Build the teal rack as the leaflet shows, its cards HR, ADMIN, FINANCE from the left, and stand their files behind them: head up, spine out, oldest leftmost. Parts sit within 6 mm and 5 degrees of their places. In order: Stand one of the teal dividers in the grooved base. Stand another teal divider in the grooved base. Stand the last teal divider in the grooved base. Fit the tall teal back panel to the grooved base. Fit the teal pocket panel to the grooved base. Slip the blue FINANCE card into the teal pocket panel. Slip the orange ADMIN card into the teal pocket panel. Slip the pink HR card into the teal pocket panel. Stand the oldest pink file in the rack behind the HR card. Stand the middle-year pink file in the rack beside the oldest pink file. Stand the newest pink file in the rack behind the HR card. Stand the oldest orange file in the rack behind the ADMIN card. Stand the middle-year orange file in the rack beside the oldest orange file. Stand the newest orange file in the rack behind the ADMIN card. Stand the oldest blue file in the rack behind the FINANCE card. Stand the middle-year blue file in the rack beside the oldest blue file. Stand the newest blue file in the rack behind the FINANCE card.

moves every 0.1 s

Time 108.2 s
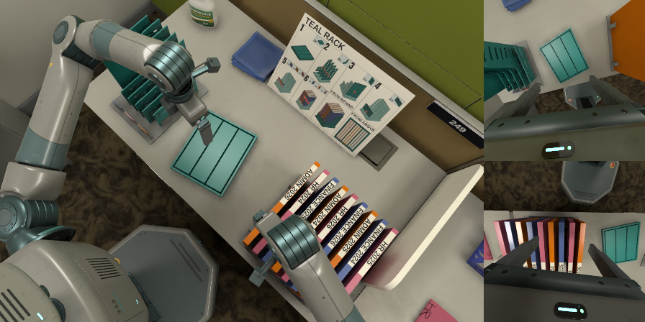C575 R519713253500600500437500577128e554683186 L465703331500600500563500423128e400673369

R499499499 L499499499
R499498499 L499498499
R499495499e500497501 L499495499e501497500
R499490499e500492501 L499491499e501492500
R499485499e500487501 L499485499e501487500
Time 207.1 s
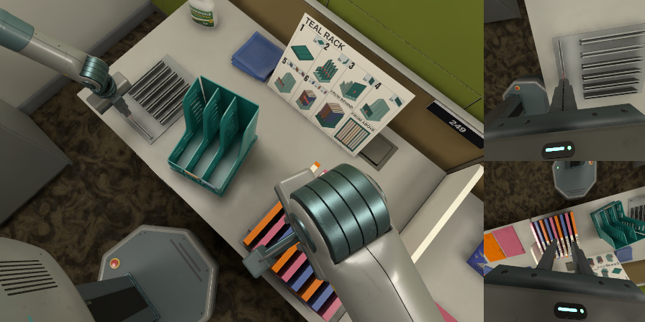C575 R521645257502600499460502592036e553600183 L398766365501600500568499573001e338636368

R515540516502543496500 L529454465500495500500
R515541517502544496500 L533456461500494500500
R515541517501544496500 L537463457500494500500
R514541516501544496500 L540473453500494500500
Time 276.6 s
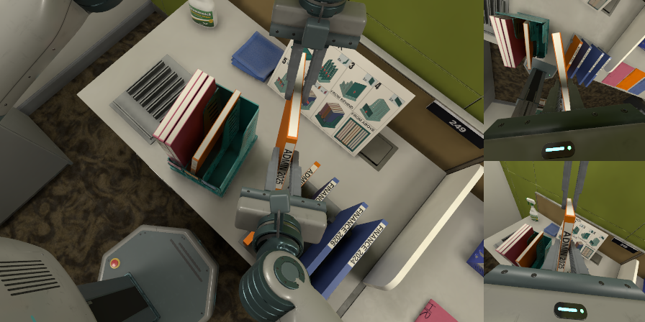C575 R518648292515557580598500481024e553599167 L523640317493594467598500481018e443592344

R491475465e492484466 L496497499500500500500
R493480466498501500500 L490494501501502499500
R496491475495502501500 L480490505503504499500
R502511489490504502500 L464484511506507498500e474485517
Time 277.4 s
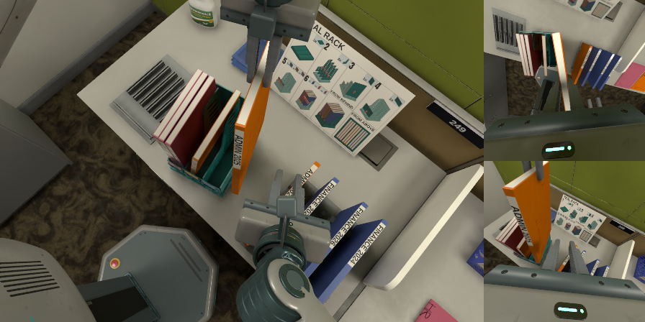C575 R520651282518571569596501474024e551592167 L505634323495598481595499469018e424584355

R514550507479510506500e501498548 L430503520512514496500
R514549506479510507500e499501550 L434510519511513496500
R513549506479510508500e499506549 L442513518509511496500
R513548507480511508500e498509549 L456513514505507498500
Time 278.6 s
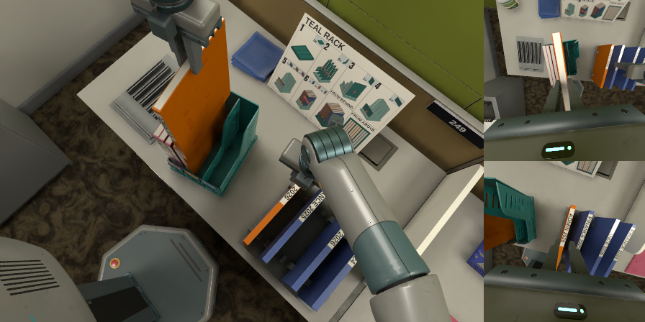C575 R534703291498600499580501440024e548608212 L474640334500600500587500450018e397586367

R510544507484510512500
R508543506487508510500
R505539504490506508500 L499498498
R503532501
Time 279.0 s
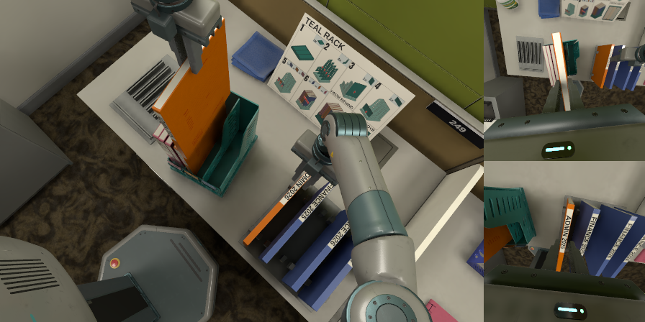C575 R537718294484597483574500433024e543623225 L474640334500600499587500450018e397586367

R501523499498502502500
R500513498500501500500
hold
hold
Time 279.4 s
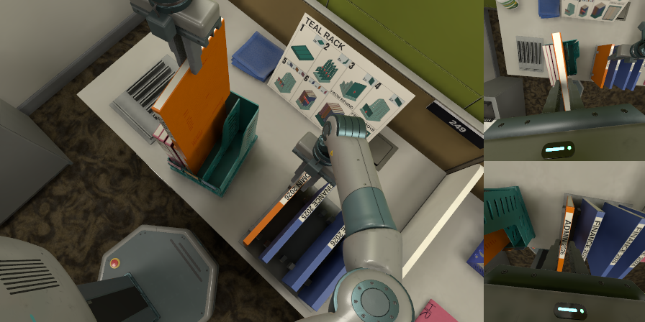C575 R537724294482596481573500431024e541628227 L473640334500600499587500450018e396586367

R500499499
hold
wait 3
L501497497
L501497496
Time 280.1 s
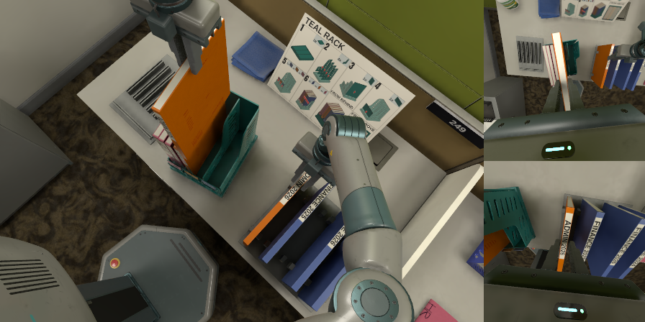C575 R537724294482597481573500431024e541628227 L474640334500600499587500450018e397586367

hold
L500497497
hold
hold
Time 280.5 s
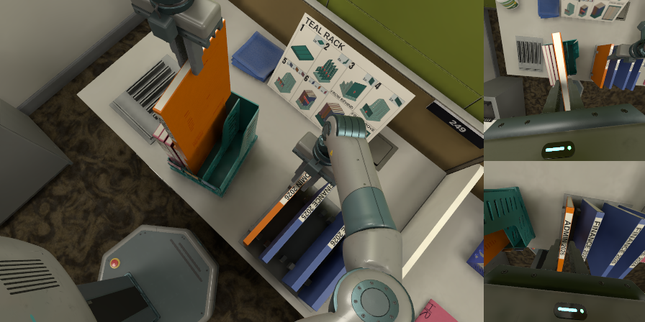C575 R538724294482597481573500431024e541628227 L474640333500600499587500450018e397586367

R499505498 L499505499
R499513498 L500516500501500500500
R499525498 L500534500
R499533499 L500548500501500501500e505525506
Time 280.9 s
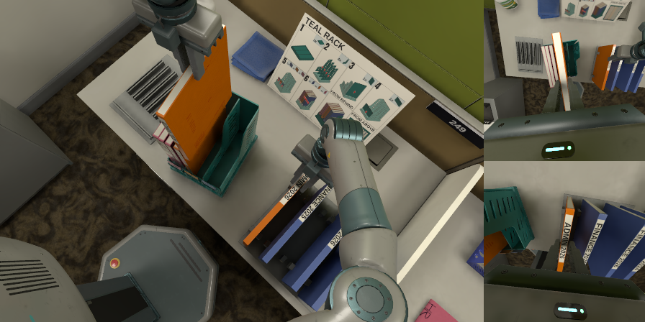C575 R537729294482597481573500431024e541630228 L474647334500600501587500450018e397589368

R499532499 L501559500e507530506
R499525499 L501565500500500502500e509532505
R500514498 L501567499500500502500e511534504
L500568498501500503500e513536503
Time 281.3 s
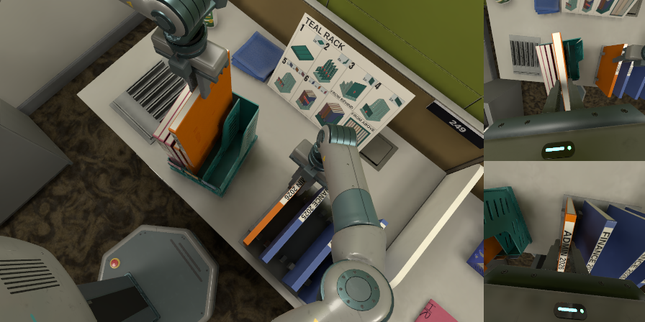C575 R537738294482596481573500431024e539636229 L475670334499600501587501450018e399599370

L501567497501500503500e516537501
L502567496501500503500e516537500
L503562496e517535498
L502555497501500502500e516531497
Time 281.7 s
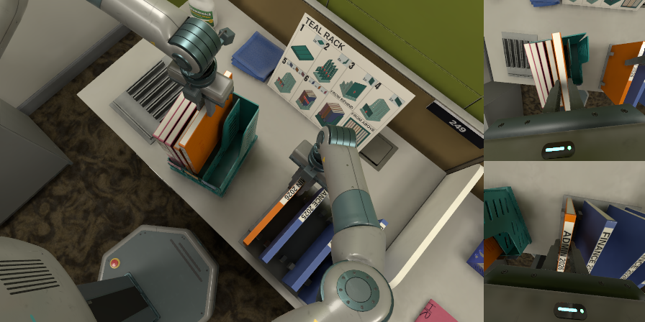C575 R538738294482597481573500431024e539637229 L476693334496600502587504451018e403611370

L500546498e513528497
L499538498e508523498
L497528499e503519499
L496519500499500500500e500512500
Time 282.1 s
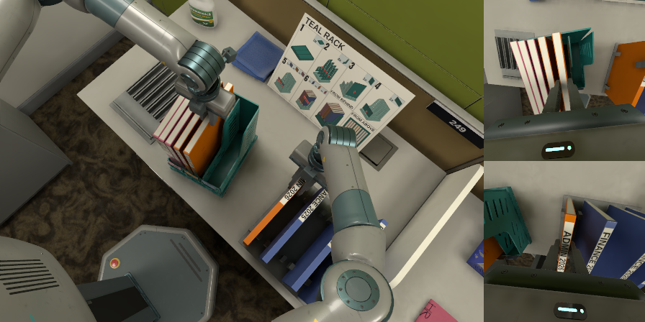C575 R538738294482597481573500431024e539636229 L476706334496600503587505450018e405619370

L497509500
hold
L499499499
L499497499501500500500
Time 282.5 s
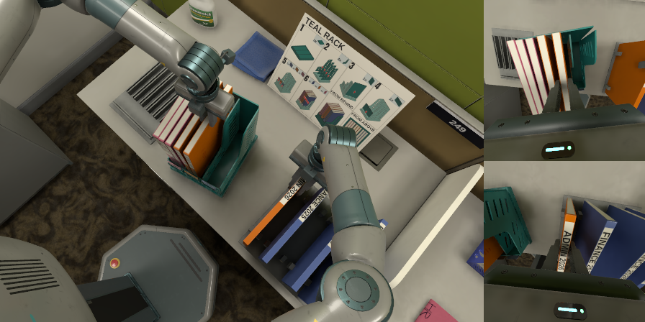C575 R538738294482597481573500431024e539636229 L475708334496600501587504451018e404621370

hold
hold
R499499499500500500476 L499499499500500500514
L499499499500500500504
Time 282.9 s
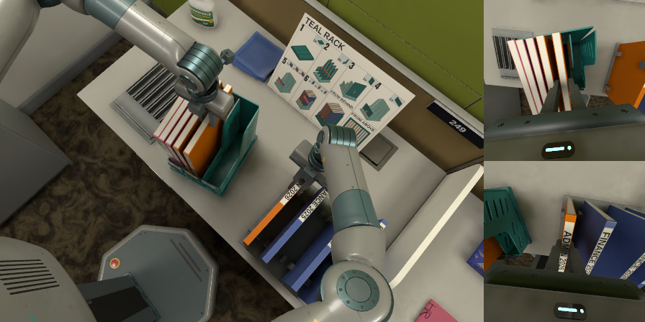C575 R538738294482597481573500431017e539637229 L475708334496600502587504451023e404621370

hold
hold
hold
hold
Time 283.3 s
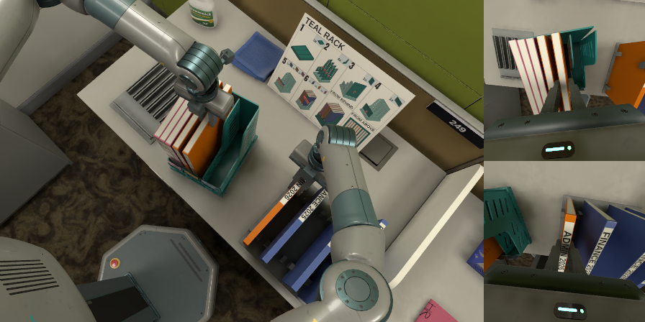C575 R538738294482597481573500431018e538637230 L475708334496600502587504451022e404621370

hold
hold
L500500499
hold
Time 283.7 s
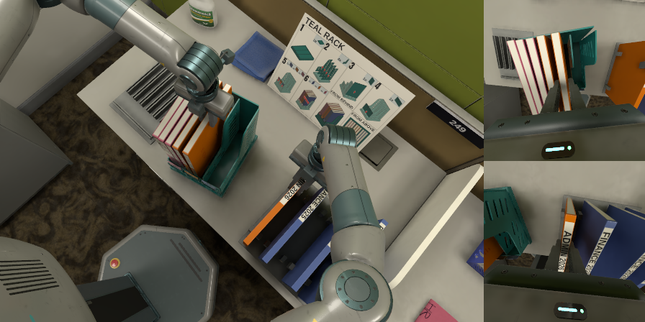C575 R538738294482597481573500431018e538637230 L475708334496600502587504451022e404621370

hold
hold
R499490498 L499490499
R499480498501500499500e503484500 L501480499
R498460497504500496500e512467487 L508463498499498501500
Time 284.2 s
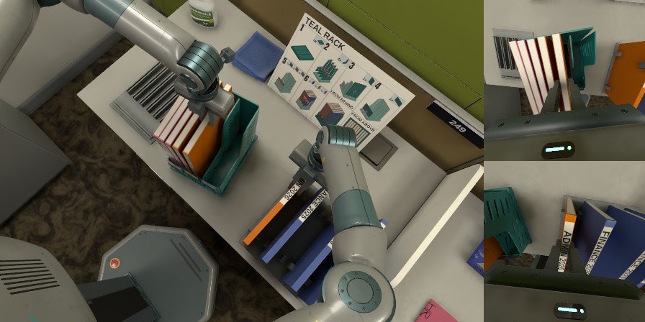C575 R537737294483597482573500431018e539635229 L475707334496600502587504451022e404620370

R496444495507500493500 L515450496496496501500
R495431494510500490500 L524440495494494502500
R494426492512500489500 L530436493493493503500e523472490
R494424492513500489500 L534436493492492503500e528471487
